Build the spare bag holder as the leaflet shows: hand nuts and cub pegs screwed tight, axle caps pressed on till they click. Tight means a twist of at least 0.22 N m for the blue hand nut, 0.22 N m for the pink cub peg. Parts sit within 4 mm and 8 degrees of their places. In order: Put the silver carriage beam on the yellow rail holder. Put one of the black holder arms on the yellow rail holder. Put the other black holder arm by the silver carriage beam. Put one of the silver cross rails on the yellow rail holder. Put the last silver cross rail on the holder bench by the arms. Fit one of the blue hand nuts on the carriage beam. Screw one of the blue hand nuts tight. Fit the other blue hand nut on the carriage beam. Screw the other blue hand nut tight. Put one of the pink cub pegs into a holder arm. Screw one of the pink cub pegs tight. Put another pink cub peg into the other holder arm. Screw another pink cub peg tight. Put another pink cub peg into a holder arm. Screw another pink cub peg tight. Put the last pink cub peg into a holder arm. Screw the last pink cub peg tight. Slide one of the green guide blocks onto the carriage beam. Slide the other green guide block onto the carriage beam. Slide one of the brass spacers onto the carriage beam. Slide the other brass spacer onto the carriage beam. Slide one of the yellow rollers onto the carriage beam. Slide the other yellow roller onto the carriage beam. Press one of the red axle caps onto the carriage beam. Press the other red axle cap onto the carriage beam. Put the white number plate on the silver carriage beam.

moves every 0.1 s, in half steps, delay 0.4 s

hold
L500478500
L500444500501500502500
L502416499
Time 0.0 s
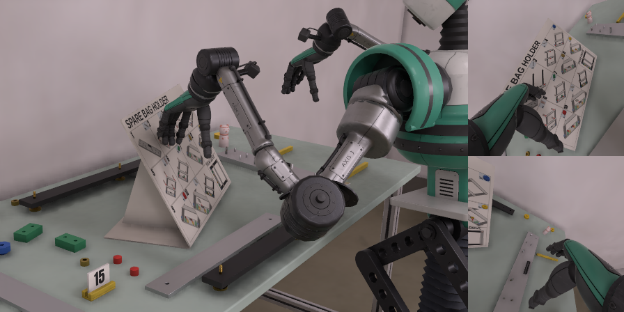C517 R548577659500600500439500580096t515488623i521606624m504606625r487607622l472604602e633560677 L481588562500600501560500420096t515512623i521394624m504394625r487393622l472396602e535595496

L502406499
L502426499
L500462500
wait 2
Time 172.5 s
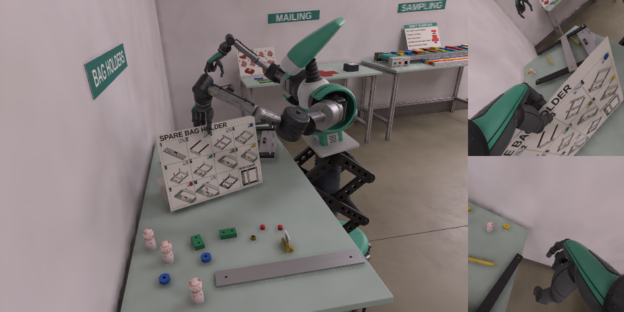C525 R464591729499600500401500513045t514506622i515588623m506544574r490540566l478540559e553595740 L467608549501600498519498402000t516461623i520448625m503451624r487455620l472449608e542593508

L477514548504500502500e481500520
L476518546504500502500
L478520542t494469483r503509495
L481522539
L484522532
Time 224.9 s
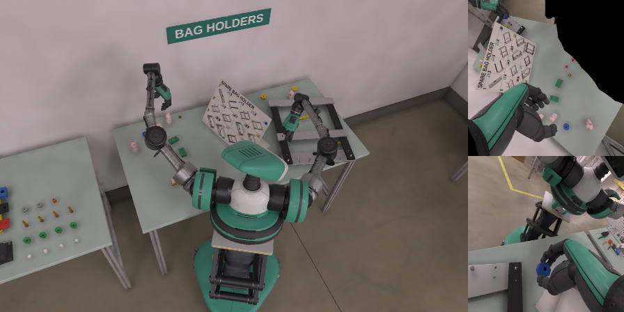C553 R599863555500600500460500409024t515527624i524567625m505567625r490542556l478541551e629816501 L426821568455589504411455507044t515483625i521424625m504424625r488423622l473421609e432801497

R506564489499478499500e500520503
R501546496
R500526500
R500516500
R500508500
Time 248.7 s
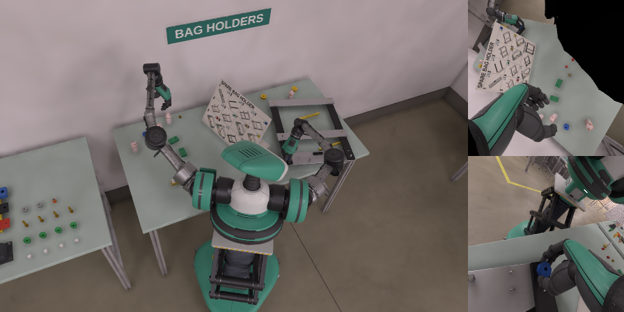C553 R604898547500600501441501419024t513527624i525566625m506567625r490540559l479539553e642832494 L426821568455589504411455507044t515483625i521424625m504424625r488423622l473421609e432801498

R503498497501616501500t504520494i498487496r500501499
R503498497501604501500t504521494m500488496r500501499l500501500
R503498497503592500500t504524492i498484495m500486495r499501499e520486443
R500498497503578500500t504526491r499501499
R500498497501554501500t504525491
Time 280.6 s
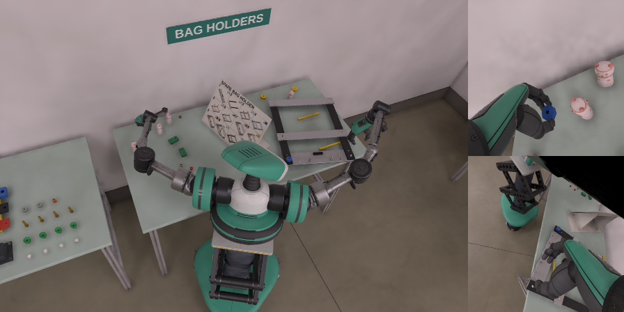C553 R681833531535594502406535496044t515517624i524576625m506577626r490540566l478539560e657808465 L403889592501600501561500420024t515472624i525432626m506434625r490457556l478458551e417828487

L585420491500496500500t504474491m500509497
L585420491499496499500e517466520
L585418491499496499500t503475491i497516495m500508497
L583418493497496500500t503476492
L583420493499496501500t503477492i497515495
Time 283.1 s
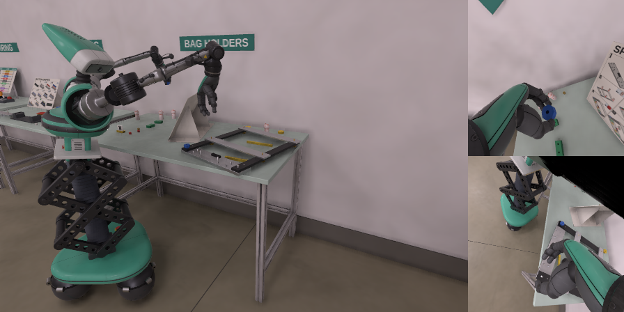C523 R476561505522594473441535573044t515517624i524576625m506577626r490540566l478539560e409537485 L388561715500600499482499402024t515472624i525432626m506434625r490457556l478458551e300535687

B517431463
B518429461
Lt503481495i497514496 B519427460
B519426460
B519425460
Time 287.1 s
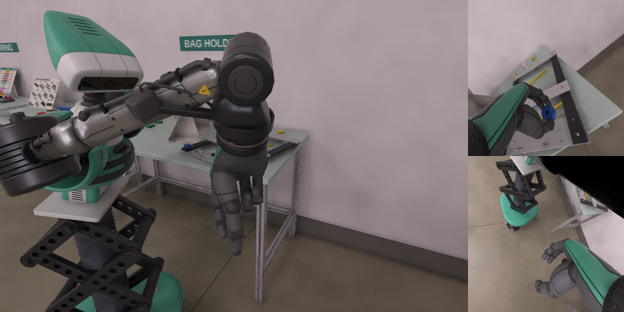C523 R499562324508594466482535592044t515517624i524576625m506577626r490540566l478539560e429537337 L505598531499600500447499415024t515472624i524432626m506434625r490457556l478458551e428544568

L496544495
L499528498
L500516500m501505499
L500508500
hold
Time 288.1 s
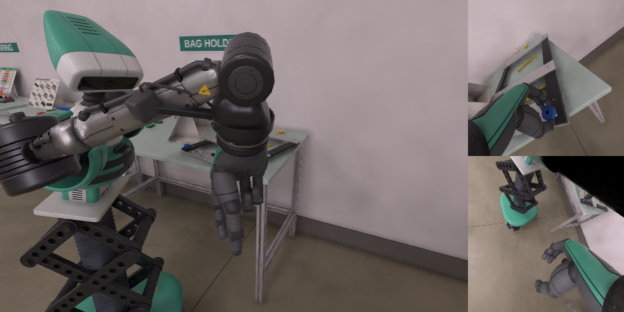C523 R499562324508594466482535592044t515517624i524576625m506577626r490540566l478539560e429537337 L500623523498600499450498413024t515472624i524432626m506434625r490457556l478458551e435550565

L501504502503500498500
L503506500t503481495i498514496m500505499
L503508500503500498500t503481494
L502506499m500505498
L500506500
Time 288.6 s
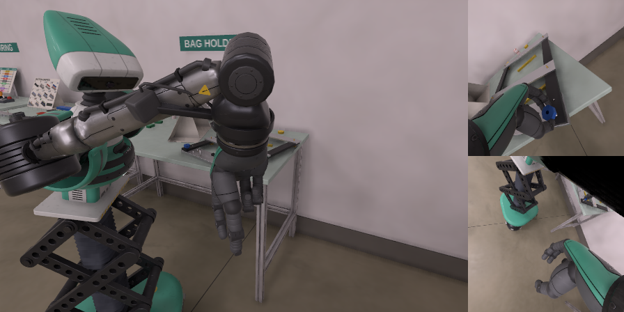C523 R499562324508594466482535592044t515517624i524576625m506577626r490540566l478539560e429537337 L500623523498600499450498413024t515473624i524432625m506434625r490457556l478458551e435550565

L500506500e505494494
L500506500e505494494
L500506500e502500499
hold
L498502501
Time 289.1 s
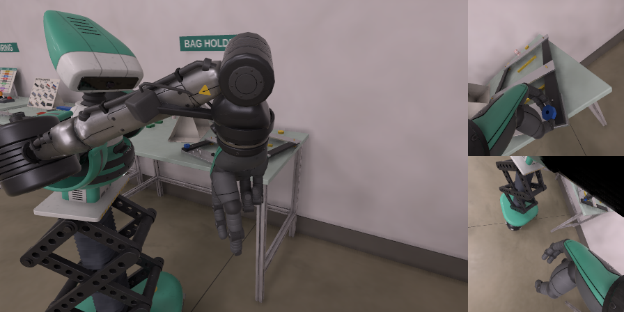C523 R499562324508594466482535592044t515517624i524576625m506577626r490540566l478539560e429537337 L500624523500600501450501413024t515472624i524432625m506434625r490457556l478458551e436550565

hold
hold
hold
L500504500498500501500
L500510503497504502500
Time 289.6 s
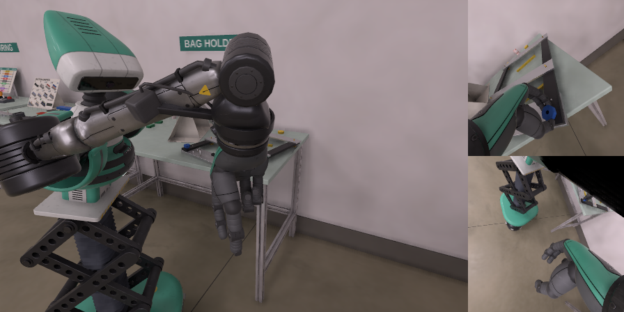C523 R499562324508594466482535592044t515517624i524576625m506577626r490540566l478539560e429537337 L500626523500600501450501413024t515472624i524432625m506434625r490457556l478458551e436550564

L500508503497522502500
L497504502498546501500t502479493i498515495
L497506502498578501500t502475491i498517494m500507498
L498504504498604501500t502472490i497519494m500508498
L498504504500616500500t503470489i497520493m500510497
L498504504500616500500
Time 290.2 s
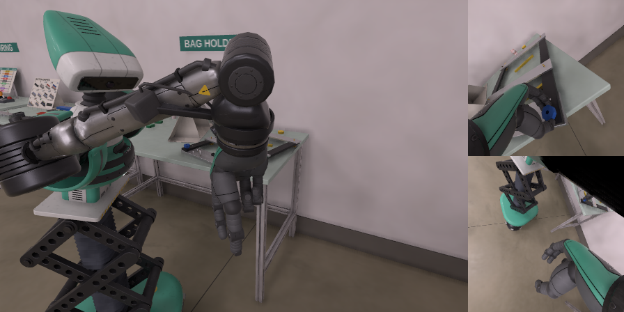C523 R499562324508594466482535592044t515517624i524576625m506577626r490540566l478539560e429537337 L500627523499600500446499416024t516473624i524432625m506435624r490457556l478458551e435551565

L497504502500606500500t503472489m500509497
L497504502499594498500t503474490i497519494m500508497
L497504502497586500500t502475491
L498504504498582501500t502477492i497518494
L498504504500580500500
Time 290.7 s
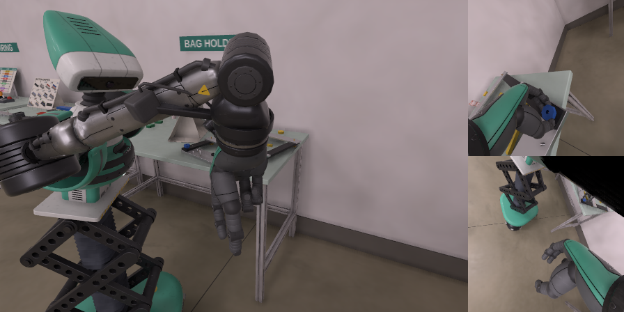C523 R499562324508594466482535592044t515517624i524576625m506577626r490540566l478539560e429537337 L501626524499600499401499485023t516472624i524432625m506435625r490457556l478458551e415556577

L498504504500580500500t502478492m501508497
L500504503498586501500
L500504503498592501500
L498504501500598500500t502476492i498520494m500510497
L498504501501608502500e585498460
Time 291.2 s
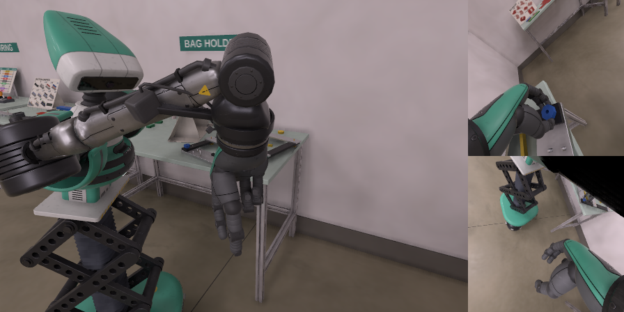C523 R499562324508594466482535592044t515517624i524576625m506577626r490540566l478539560e429537337 L501626524500600499422501563024t516471624i523431625m506434625r490457556l478458551e411558578

L498504501501618502500
L498504501500622503500
L498504501500622503500e593506427
L498504501501622502500t505477492i497518494m500509497
L497504502503622500500e574498424
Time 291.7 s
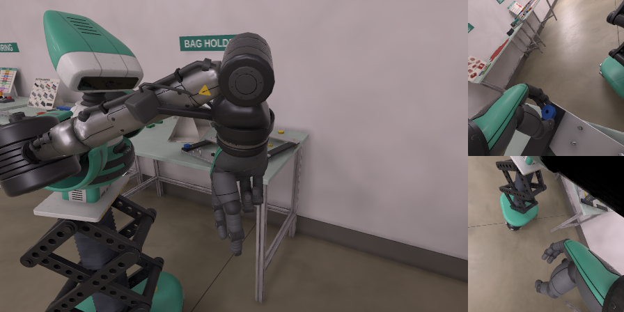C523 R499562324508594466482535592044t515517624i524576625m506577626r490540566l478539560e429537337 L502626523500600498486502599024t514471624i524431625m506433625r490457556l478458551e424558573

L496504501501620502500
L497504502501620502500e544490441
L497504502503622500500
L497504502503606500500
L497504502504568502500t507476492
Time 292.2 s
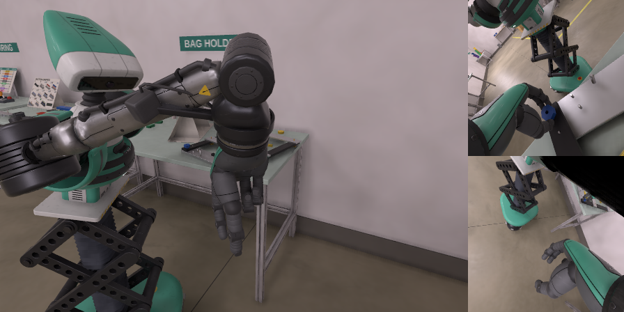C523 R499562324508594466482535592044t515517624i524576625m506577626r490540566l478539560e429537337 L502626523500600497579502561024t513472624i524433625m506434625r490457556l478458551e446559556

L498504504502534503500
hold
hold
hold
L500504503502498499500t503486496i498509498m500504499
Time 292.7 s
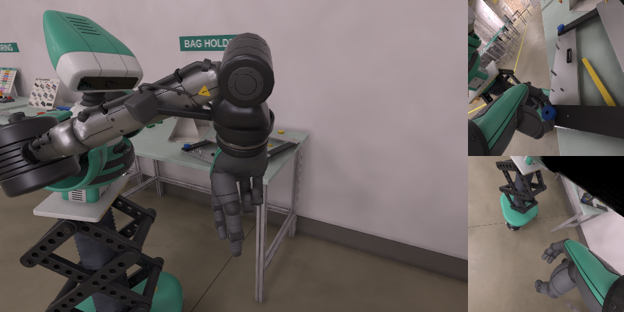C523 R499562323508594466482535592044t515517624i524576625m506577626r490540566l478539560e429537337 L501627522499600497597501476024t514473624i524433625m506435624r490457556l478458551e453557547

L498504501500496500500t500499500i500501500m500501500
L498504501500496500500t500501500i500499500m500499500
L500504503500494500500t500501500i500499500m500498500
L500504503500476500500t500501500i500498500m500497500e500498500
L501502502500452500500t501502500i500497500m500497500
L501498502500424500500t501508500i500492500m500492500r500502502l500501502
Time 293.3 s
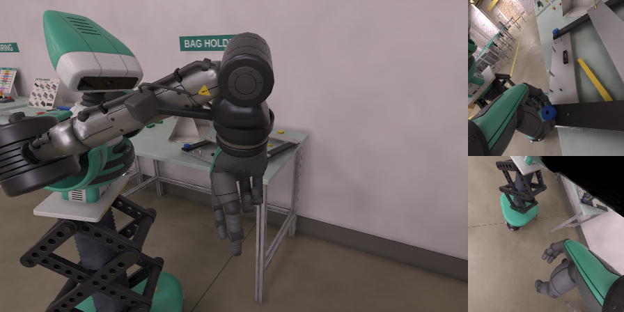C523 R499562324508594466482535592044t515517624i524576625m506577626r490540566l478539560e429537337 L501627522498600498596501472026t515474624i524432625m506435625r490457556l478458551e453557546

L500498503500402500500i500494500r500501504l500501503e481512531
L500500503500390500500t500504500m500495501r500501503l501503504
L500500503499386498500r500501506l501501505
L500498503499386498500e441500568
L500496503499386498500r500501504l500500503
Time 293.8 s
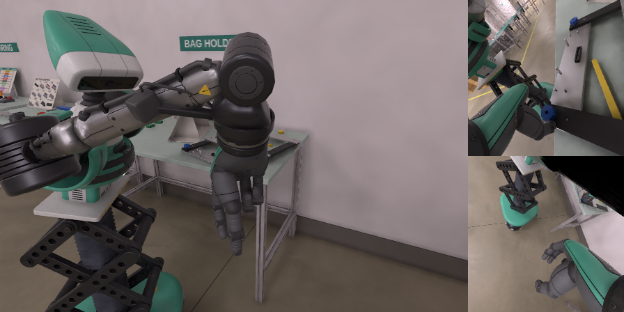C523 R499562324508594466482535592044t515517624i524576625m506577626r490540566l478539560e429537337 L501627522498600498600502503035t515478624i524428625m506429625r490458557l478459552e453558548

L498496501497386500500r500500502e416492571
L497498502497386500500r500500502l500500502
L498498504499386498500
L498498501500388497500e404496552
L497498500499396496500
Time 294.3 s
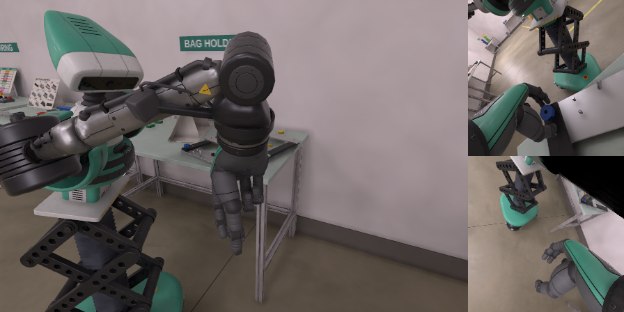C523 R499561324508594466482535592044t515517624i524576625m506577626r490540566l478539560e429537337 L502627523499600499553502585043t515482624i524424625m506424626r490460564l479461558e441559562

L496498498498404497500
L497498500499410498500
L499498498499418498500
L498498497499422498500
L498498497502420499500
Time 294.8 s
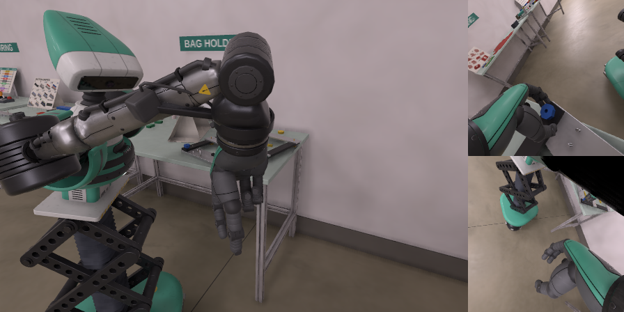C523 R499562324508594466482535592044t515517624i524576625m506577626r490540566l478539560e429536337 L501627524499600499459500591043t515482624i524424625m506424626r490460566l478461560e418558575

L498498497502418499500
L499498498502416499500e512512496
L499500498500408500500
L499502498500398500500
L500498497502390499500
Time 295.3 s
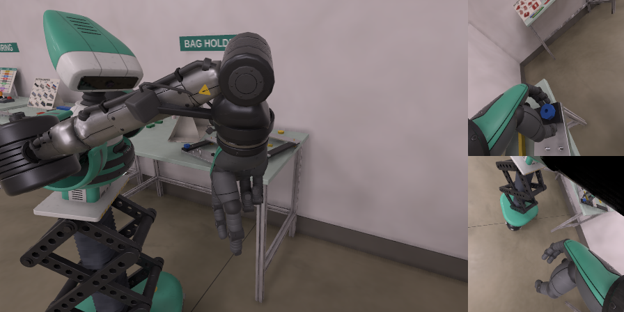C523 R499562324508594466482535592044t515517624i524576625m506577626r490540566l478539560e429536337 L501627524499600499406499533043t515482624i524424625m506424626r490460566l478461560e409559578

L500500497503386500500e600492454
L500500497503386500500
L500498497503386500500e599486438
L498500497501386502500
L499498498502386503500e578502434
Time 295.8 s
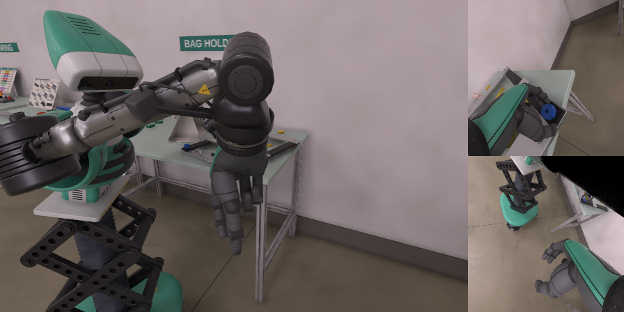C523 R499562324508594466482535592044t515517624i524576625m506577626r490540566l478539560e429537337 L500627523499600498409498459043t515482624i524424625m506424626r490460566l478461560e419560575

L498500497501386504500e568506433
L499500496501388504500e557486436
L499500496500416503500e541474451
L502496499501450502500e522472469
L500496500500478500500
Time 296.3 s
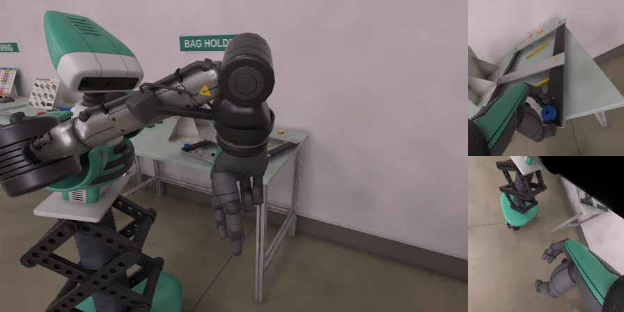C523 R499562324508594466482535592044t515517624i524576625m506577626r490540566l478539560e429537337 L500628523500600498485498401043t515482624i524424625m506424626r490460566l478461560e441559561

hold
hold
hold
Lt500498500i500501500m500502500
Lt500493500i500507500m500508500
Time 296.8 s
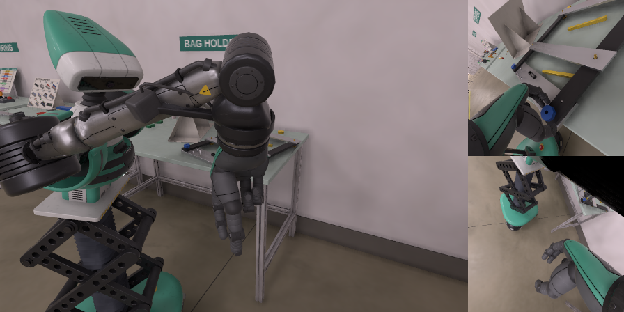C523 R499562324508594466482535592044t515517624i524576625m506577626r490540566l478539560e429536337 L501627522499600499546500411043t515482624i524424625m506424626r490460566l478461560e450555551

Lt500488500i500512500m500512500
Lt500497499i500503500m500501499
Lt501487497i499505499m500506498r500500498l500500498
Lt502475491i498511496m499511495r500500497
Lt504463485i497518494m499518493l501500497
L498500501500518500500t504465485r500500497
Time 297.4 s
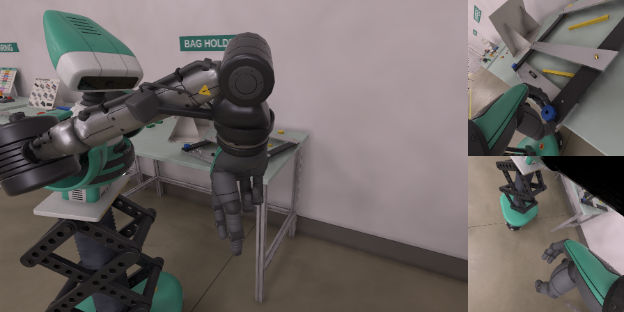C523 R499562324508594466482535592044t515517624i524576625m506577626r490540566l478539560e429537337 L500627522499600499546499411028t515475625i524432626m506433626r490460566l478461560e450555551

L497500502500540500500t504465485i498519494m500516493r500500497l501499497
L497500502500570500500r500500497e477482526
L497500502500596500500t503466486i498518494m500515494r500500497l500500498
L498500504501610502500t503469488i497516495m499513495r500500497l500500498
L498500504501614502500t503471489i498515496m499512495l500500498e436486559
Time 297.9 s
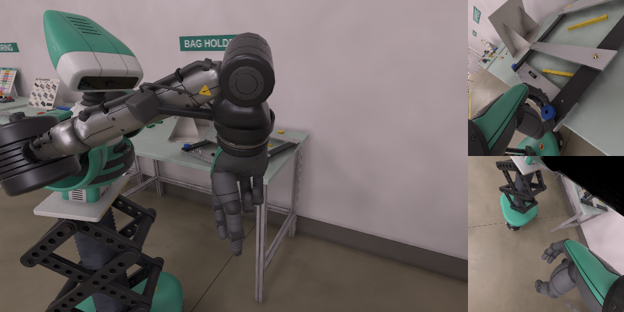C523 R499562324508594466482535592044t515517624i524576625m506577626r490540566l478539560e429537337 L501628522499600499539499408023t515472624i523432625m505435624r490460562l479461557e449555553

L498500504500614500500t502473490i498514496m500511495r500499498l500499498
L498500504500614500500t502475491i498513496m500510496l500499498
L498500501500614500500t502476492
L498500501500614500500t501477492m500509496r499499499l500499499
L500500503499608498500m500510496
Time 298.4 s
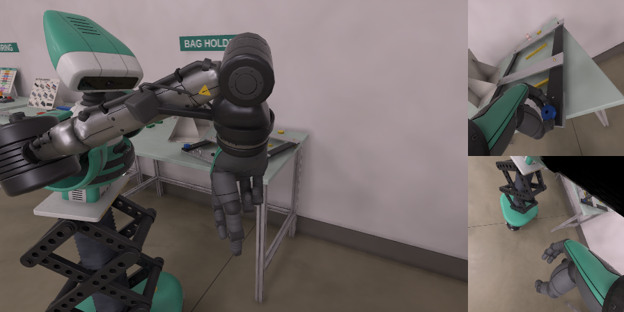C523 R499562324508594466482535592044t515517624i524576625m506577626r490540566l478539560e429536337 L500627523498600499454499411023t516472624i524432625m505435624r491460558l479460553e435551565

L498500504497602500500t501476492m500511496r499499499
L498500501497594500500t501474491i499516496m500512495r500498499
L498500501497586500500t501474490i499517495m500513495
L498500501498580501500i498517495
L500500503498578501500t502475491
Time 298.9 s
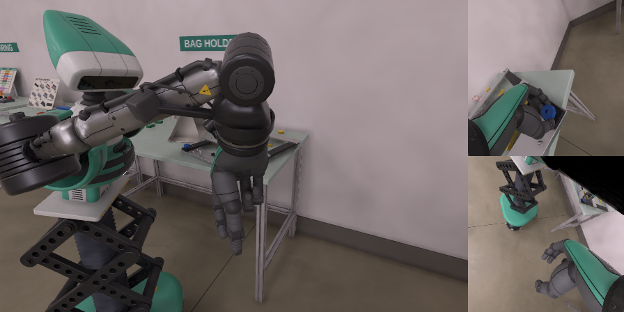C523 R499562324508594466482535592044t515517624i524576625m506577626r490540566l478539560e429536337 L501627524499600500401499488024t516471623i523431625m505434624r490458556l478458551e413557577

L500500503498578501500
L498500501498580501500
L498500501498586501500
L500500500498594501500t502476492i498516496
L500500500498602501500
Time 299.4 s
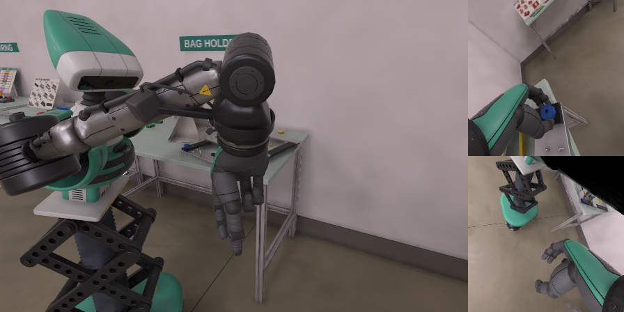C523 R499562324508594466482535592044t515517624i524576625m506577626r490540566l478539560e429536337 L501627524499600499415500552023t515471623i524431625m505434625r490457556l478458551e410558578

L500500500498610501500e587500457
L499500498500614503500t502477492m500513495
L499500498500614503500t503478492i498514496m500512495
L499500498500614503500e589504428
L499500498501614502500t503479493
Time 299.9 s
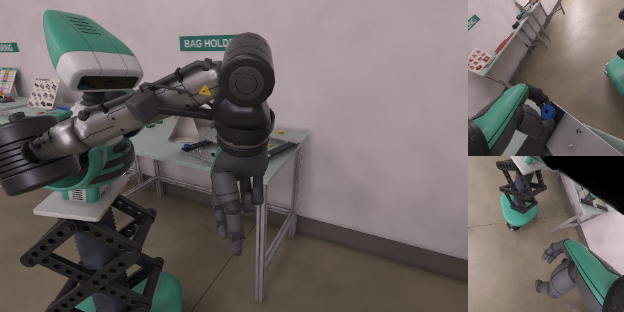C523 R499562324508594466482535592044t515517624i524576625m506577626r490540566l478539560e429536337 L502627523500600499476501597023t514471624i524431625m505434625r490457556l478458551e422558574

L497500500503614500500t504478492i499513496
L496500498501614502500e552494435
L497500500501614502500t504476492i499513496
L497498500501614502500t504473491
L497498500500598500500t504473490i498513496
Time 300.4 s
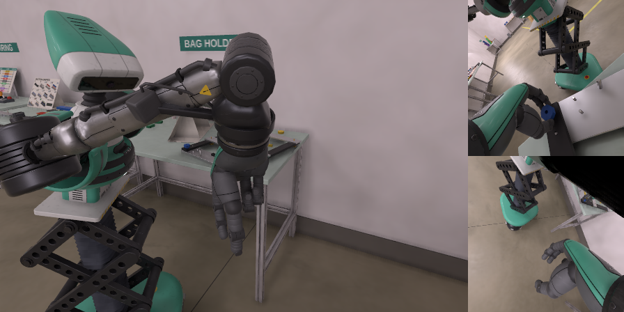C523 R499562324508594466482535592044t515517624i524576625m506577626r490540566l478539560e429537337 L502627523499600497569503572024t514472624i523432625m505434625r490457556l478458551e444559558

L497498500500564500500e506484488
L498498501500532500500
hold
hold
hold
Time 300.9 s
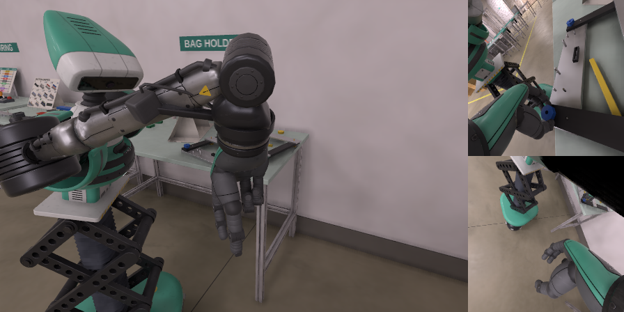C523 R499562324508594466482535592044t515517624i524576625m506577626r490540566l478539560e429537337 L501628522498600498599501484024t514473624i524433625m505435624r490457556l478458551e453558547

L498498501500496500500t503479493i499511497m500509497
L498498501500492500500t501492498i500504499m500503499
Lt500501500i500499500m500499500
L498498501499492498500t500501500
L500498500499476498500t501501500i500498500m500498500
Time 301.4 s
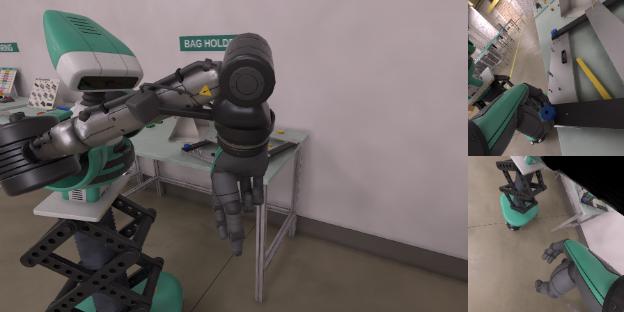C523 R499562324508594466482535592044t515517624i524576625m506577626r490540566l478539560e429536337 L501628522498600498595501469024t514472624i524433625m505435624r490457556l478458551e454556546

L500500500500452500500t501501500i500497500m500498500
L501500502500422500500t501505500i500495500m500495500r500501501l500500501
L501500502500400500500t501508500i500493500m500493500r500502504l500502504e480508530
L501500504499388498500t502507500i500496500m501494500r500501503l500501503
L500498503499386498500t501503500m501496500r500501506l501502505
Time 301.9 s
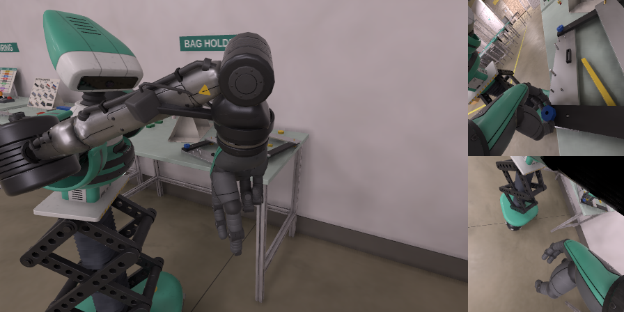C523 R499562324508594466482535592044t515517624i524576625m506577626r490540566l478539560e429536337 L501627522498600498599502488030t513476624i524430625m505433625r490457556l478458551e453557547

L500498503499386498500l500500503e439500569
L500498503497386500500t500499500l500500503
L500498503497386500500r500500502l500500502
L498498501499384498500r500500502e409494569
L498496501499384498500
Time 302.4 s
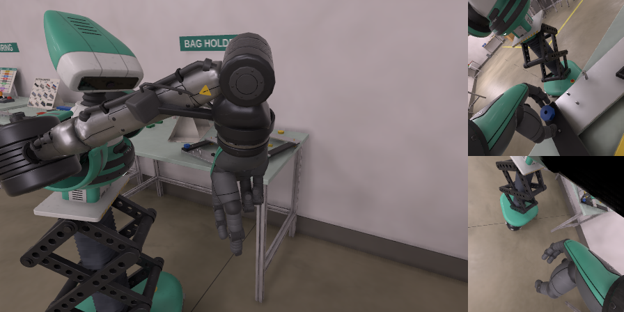C523 R499562324508594466482535592044t515517624i524576625m506577626r490540566l478539560e429537337 L502627523499600498576502565043t515483624i524425625m506425625r490459561l478460556e447559555

L497496500498386497500r500501501l501500501
L497498500498394497500r500501501
L497496500499400498500e430494529
L497498500499408498500l500501501
L498496497498416497500
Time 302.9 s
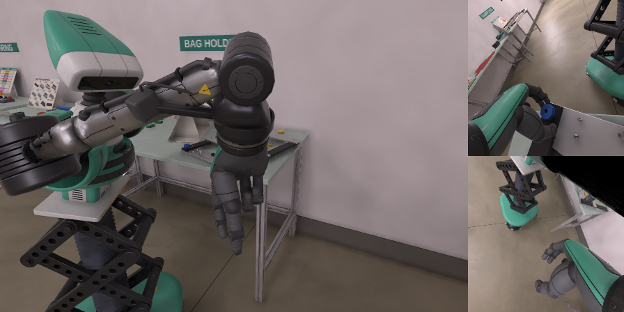C523 R499562324508594466482535592044t515517624i524576625m506577626r490540566l478539560e429537337 L501627524499600499476500597043t515482624i524425625m506425625r490459565l478460559e422558574

L498498497499420498500
L498498497499420498500e484514502
L498500497500418500500
L499500498502414499500
L502498499502406499500
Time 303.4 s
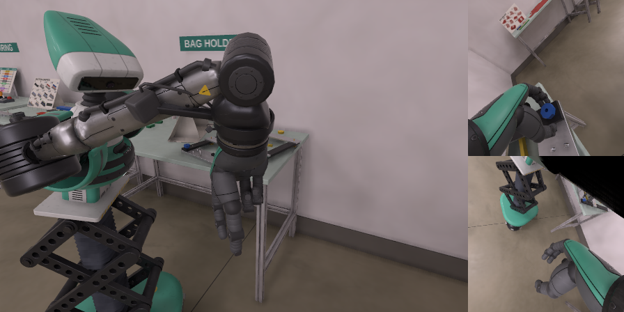C523 R499562324508594466482535592044t515517624i524576625m506577626r490540566l478539560e429537337 L501627524499600499418500557043t515482624i524425625m506425625r490460566l479461560e410558578

L500498497502398499500
L500500497502390499500
L499500496502388499500
L500500497501386502500
L499500496501386502500e597496437
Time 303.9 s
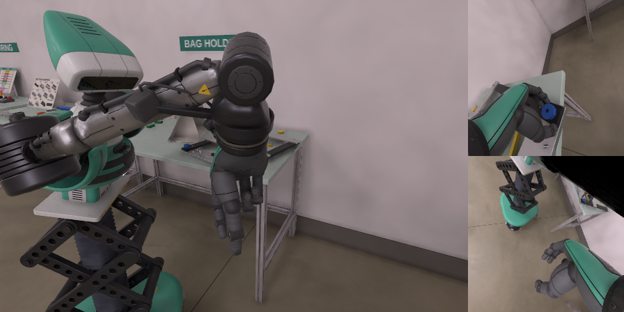C523 R499562324508594466482535592044t515517624i524576625m506577626r490540566l478539560e429537337 L500627524499600498403499475043t515482624i524425625m506425625r490460566l479461560e415559577

L499500496502386503500
L499498496502386503500e576506435
L498502497500386503500e566498435
L500500497500390503500e556474437
L500496497500418503500e538468453
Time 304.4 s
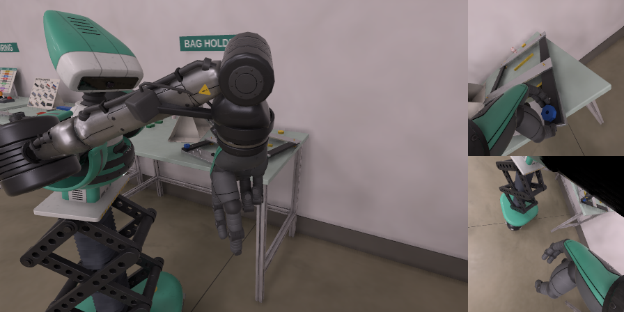C523 R499561324508594466482535592044t515517624i524576625m506577626r490540566l478539560e429536337 L501627523500600499468499405043t515482624i524425625m506425625r490460566l479461560e438559564

L499496498500452503500e524472468
L500498500501480502500
L500498500500494500500
hold
hold
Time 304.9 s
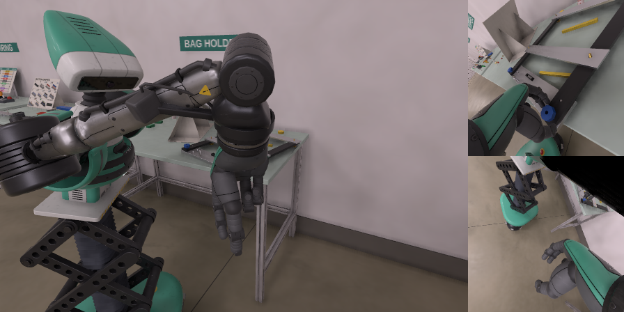C523 R499562324508594466482535592044t515517624i524576625m506577626r490540566l478539560e429537337 L500628523499600499542499409043t515482624i524425625m506425625r490460566l479461560e449556552

Lt500498500i500501500m500501500
Lt500493500i500507500m500507500
Lt500489500i500511500m500511500
Lt500495500i500505500m500504500
Lt501492498i499503499m500503499r500500499l500500499
Lt502479494i498509498m500507497r500500497l501500497
